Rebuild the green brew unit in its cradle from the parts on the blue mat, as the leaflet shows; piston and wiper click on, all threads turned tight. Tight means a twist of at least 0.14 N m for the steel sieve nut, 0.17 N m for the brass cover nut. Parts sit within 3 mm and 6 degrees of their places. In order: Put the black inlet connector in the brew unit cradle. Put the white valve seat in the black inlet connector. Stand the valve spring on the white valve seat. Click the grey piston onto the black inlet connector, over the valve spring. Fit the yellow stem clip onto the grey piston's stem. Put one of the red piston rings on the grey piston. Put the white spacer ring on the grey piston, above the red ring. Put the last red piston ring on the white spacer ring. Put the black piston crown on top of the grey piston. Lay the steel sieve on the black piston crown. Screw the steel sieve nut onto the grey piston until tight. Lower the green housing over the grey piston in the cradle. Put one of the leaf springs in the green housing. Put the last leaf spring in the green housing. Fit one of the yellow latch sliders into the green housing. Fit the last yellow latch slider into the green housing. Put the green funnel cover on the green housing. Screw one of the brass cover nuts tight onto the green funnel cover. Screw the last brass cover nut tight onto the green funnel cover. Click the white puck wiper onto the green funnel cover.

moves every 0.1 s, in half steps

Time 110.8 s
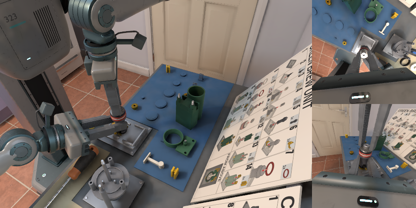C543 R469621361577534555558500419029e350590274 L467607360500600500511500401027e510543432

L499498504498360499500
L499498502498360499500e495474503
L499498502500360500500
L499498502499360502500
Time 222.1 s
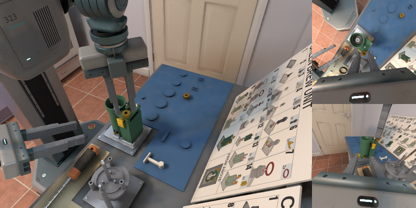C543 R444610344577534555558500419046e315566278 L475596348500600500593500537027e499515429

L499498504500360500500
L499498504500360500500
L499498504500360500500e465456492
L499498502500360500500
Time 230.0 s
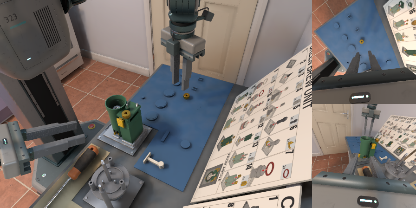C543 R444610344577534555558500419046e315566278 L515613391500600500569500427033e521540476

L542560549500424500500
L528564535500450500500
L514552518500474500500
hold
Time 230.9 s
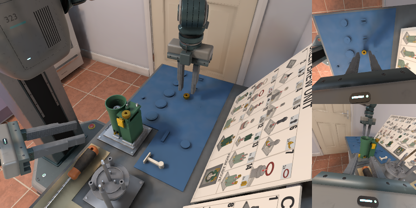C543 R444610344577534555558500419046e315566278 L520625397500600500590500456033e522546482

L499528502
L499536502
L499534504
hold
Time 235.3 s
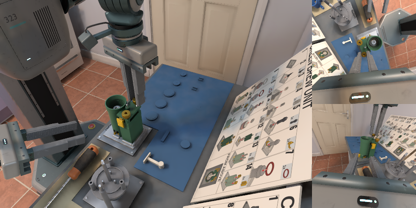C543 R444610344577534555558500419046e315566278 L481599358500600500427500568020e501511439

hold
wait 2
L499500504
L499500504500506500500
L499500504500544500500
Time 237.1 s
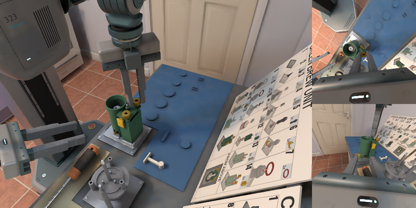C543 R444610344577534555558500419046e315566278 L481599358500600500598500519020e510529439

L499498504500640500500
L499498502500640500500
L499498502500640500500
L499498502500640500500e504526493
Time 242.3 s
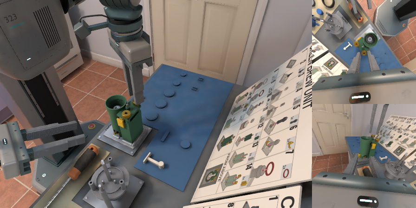C543 R444610344577534555558500419046e315566278 L481596358500600500444500583027e500508439

L499524504500448500500
L499524504
hold
hold
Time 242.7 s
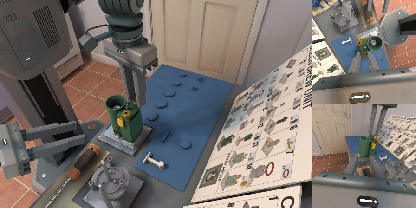C543 R444611344577534555558500419046e315566278 L481600358500600500427500568027e499507438

L499498504498500499486
hold
hold
L501498502500500500500
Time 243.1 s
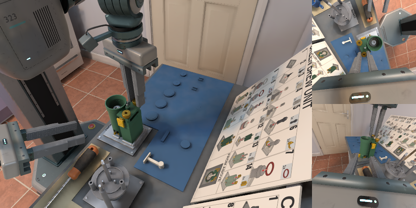C543 R444610344577534555558500419046e315566278 L481600359500600500427500568021e499507439

hold
L499498502
L499498502500500500490
hold
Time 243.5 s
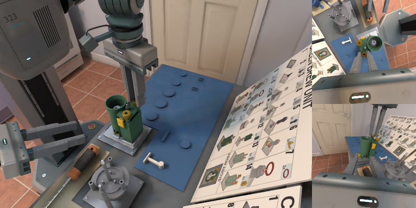C543 R444610344577534555558500419046e315566278 L481600358500600500427500568021e499507438

hold
hold
hold
L499498504498546499500
L499498504498590499500
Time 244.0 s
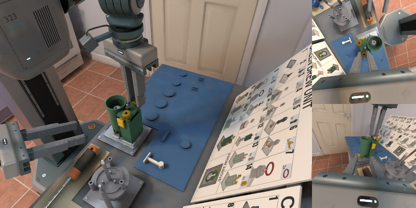C543 R444610344577534555558500419046e315566278 L481600358500600500427500568021e499508438

L499498502500626500500
L499498502500636500500
L499498502500638500500
L499498502498640499500
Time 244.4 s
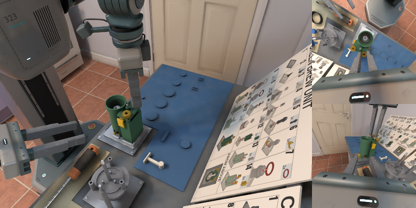C543 R444610344577534555558500419046e315566278 L481600358500600500496500600021e504515439

L499498504498640499500
L499498504500640500500
L499498502500640500500e514538495
L499498502500640500500
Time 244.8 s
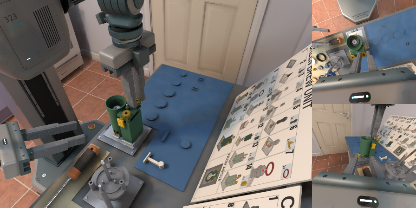C543 R444610344577534555558500419046e315566278 L481600358500600500562500578021e507522439

L499498502500640500500
L499498504500640500500
L499498502500640500500
L499498502500640500500
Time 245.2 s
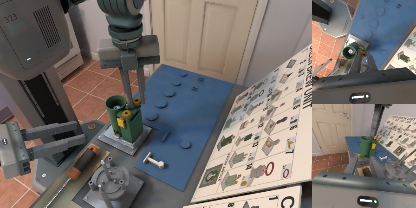C543 R444610344577534555558500419046e315566278 L481600358500600500600500499021e509528439

L499498502500640500500e507528496
L499498502500640500500
L499498504500640500500
L499498504500642500500
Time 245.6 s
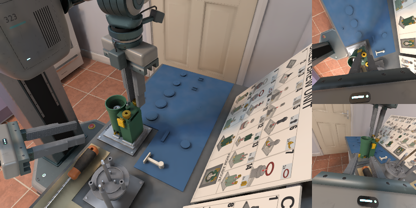C543 R444610344577534555558500419046e315566278 L481600358500600500569500427021e511533438

L499498504500642500500
L499498502500640500500
L499496502500640500500
L499496502500640500500e503520497
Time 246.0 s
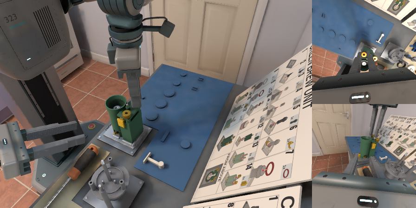C543 R444610344577534555558500419046e315566278 L481600358500600500505500400021e512538438

L499496502498640499500
L499496502498640499500
L499496502498640499500
L499496504500640500500
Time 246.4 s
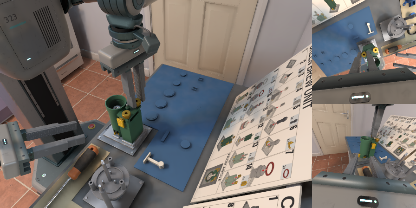C543 R444610344577534555558500419046e315566278 L481600358500600500424500435021e512542437

L499496504501640498500
L499496504501634498500
L499496504500596500500
L499496502500552500510
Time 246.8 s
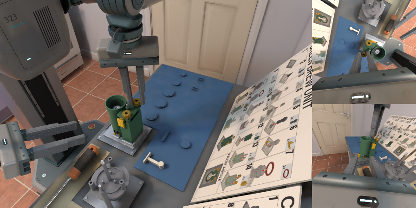C543 R444610344577534555558500419046e315566278 L481600358500600500400500504021e513545437

L499496502500518500506
hold
hold
L499498504
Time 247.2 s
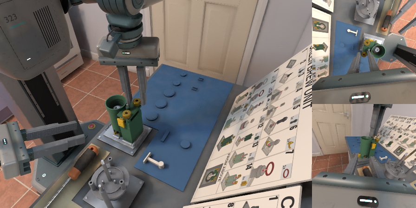C543 R444610344577534555558500419046e315566278 L481599358500600500401500512027e513545436

L499486504
L499474504500492500500
L499474502500454500500e496474501
L499484502500412500500
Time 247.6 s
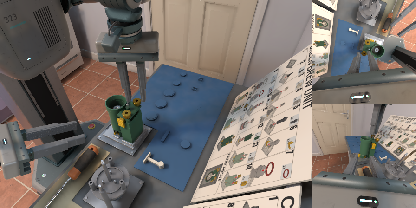C543 R444610344577534555558500419046e315566278 L481596358500600500400500499027e512543436

L499494502500378500500
L499498504498364499500
L499498504498360499500
L499496504500360500500
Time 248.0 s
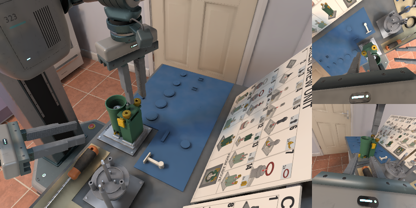C543 R444610344577534555558500419046e315566278 L481596358501600500428500430027e512539437

L499496504499360502500e495476503
L499498502499360502500
L499498502498360499500
L499498502498360499500
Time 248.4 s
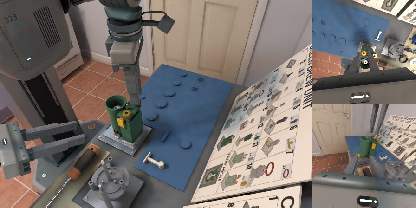C543 R444610344577534555558500419046e315566278 L481596358500600500501500400027e511535438

L499498504498360499500
L499498504499360502500e493470504
L499498504499360502500
L501496502500360500500
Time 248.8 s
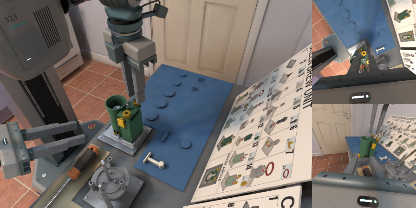C543 R444610344577534555558500419046e315566278 L481596358500600500573500432027e510530439

L499498504500360500500
L499498502498360499500
L499498504498360499500
L499498502498360499500e487466501
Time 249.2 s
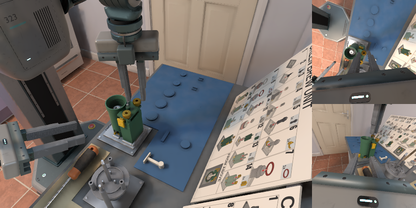C543 R444610344577534555558500419046e315566278 L482596358500600500600500505027e508525439

L499498504500360500500
L498498501500360500500
L499498502500360500500e480460499
L499498502500360500500
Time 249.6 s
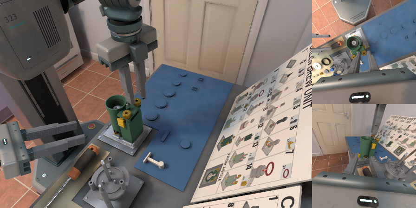C543 R444611344577534555558500419046e315566278 L481596358500600500565500576027e506519439

L499498504498360499500
L499496504498360499500
L499496504498360499500
L499498502500360500500
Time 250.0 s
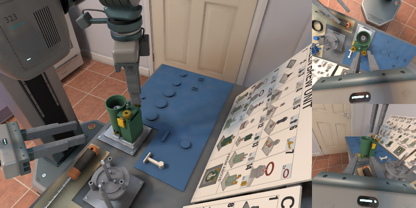C543 R444610344577534555558500419046e315566278 L481596358500600500490500600027e502511440

L499498502500360500500
L499500502500368500500e465454490
L499512504500404500500
L499524504
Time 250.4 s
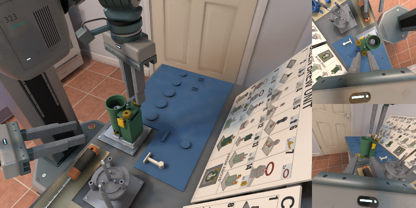C543 R444610344577534555558500419046e315566278 L481597358500600500429500571027e497504439

L499524504
hold
hold
L499498504498500499487
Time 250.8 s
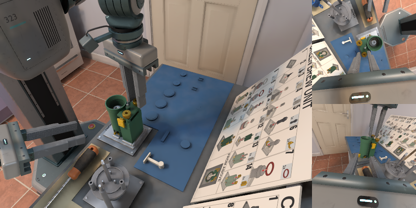C543 R444611344577534555558500419046e315566278 L481600358500600500427500568024e497504438

hold
hold
L499498502
hold
L499498502500500500490
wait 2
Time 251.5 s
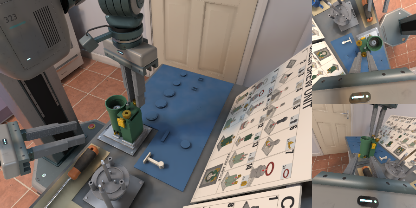C543 R444610344577534555558500419046e315566278 L481600358500600500427500568020e497504438

L499498502500544500500
L499498502500590500500
L499498502500626500500
L499498502500636500500
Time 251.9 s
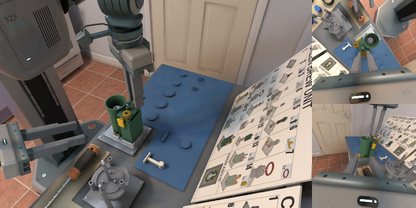C543 R444610344577534555558500419046e315566278 L481600358500600500458500591020e500508438

L499498504498638499500
L499498504498640499500
L499498504498640499500
L499498502500640500500
